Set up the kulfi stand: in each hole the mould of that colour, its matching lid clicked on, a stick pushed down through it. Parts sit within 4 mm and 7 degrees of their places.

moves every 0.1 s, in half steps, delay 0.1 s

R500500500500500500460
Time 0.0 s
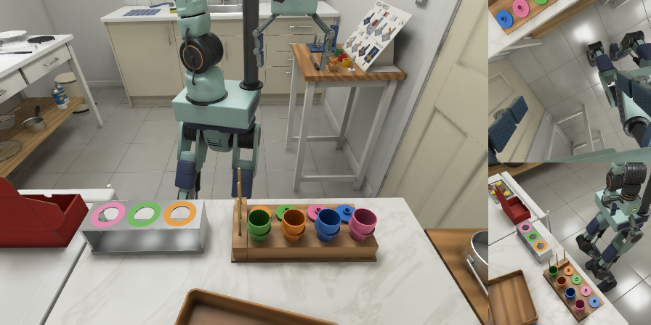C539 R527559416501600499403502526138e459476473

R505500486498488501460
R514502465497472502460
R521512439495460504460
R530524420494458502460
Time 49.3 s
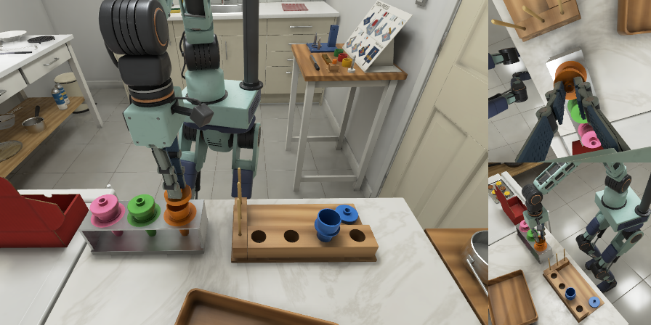C539 R463591346500600500490500400017e469488428

hold
hold
R500510500
R498522501
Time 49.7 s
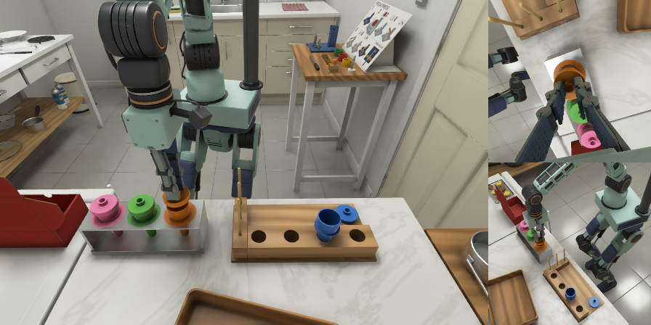C539 R463592346500600500491500400017e469488428

R498524501
R500522503
R500518500
R502518499
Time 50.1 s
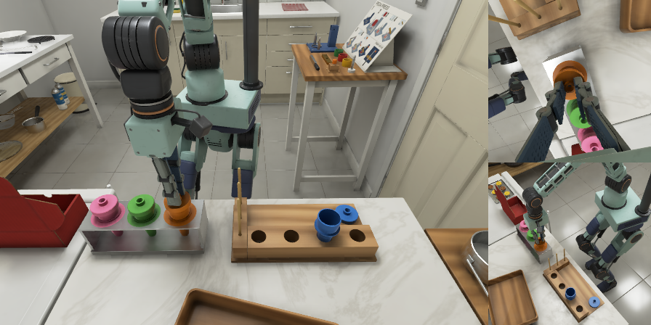C539 R463597347500600500490500400017e469489426

R500518500
R500520500
R500528500
R500534500
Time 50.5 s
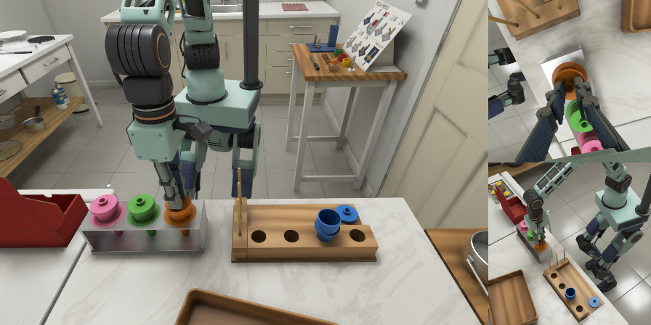C539 R463598347500600499490499400018e469489425

R500532500
hold
R500522500
R500512500
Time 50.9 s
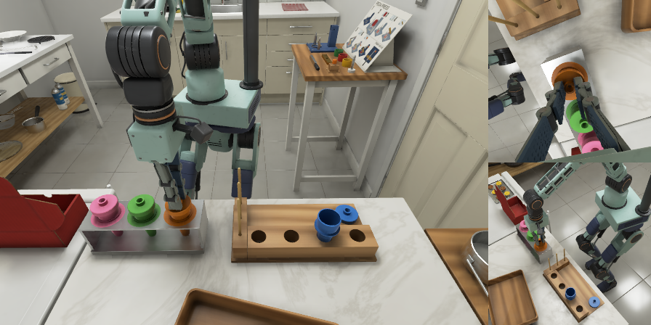C539 R463598347500600499490499400017e469489425

R500504500
R500498500
hold
hold
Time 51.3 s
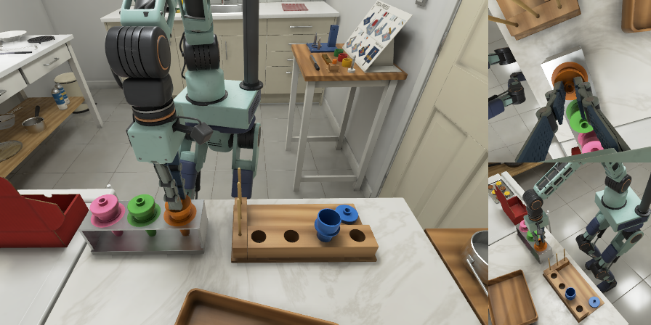C539 R463598347500600500491500400017e469489426

R500498500
hold
R500498500500500500510
R500500500500500500508
hold
